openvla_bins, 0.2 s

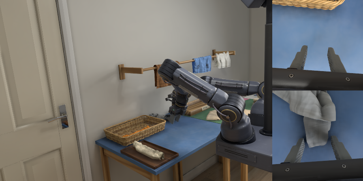R 289 229 1830, -11 92 37, 64 -22 74, 56. L 252 197 1522, -18 85 50, 76 -20 62, 42. Base. Camera 631, -9 -98 -20

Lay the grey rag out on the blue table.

128 130 128 128 128 128 131 128 128 128 128 128 128 98 128 128 128
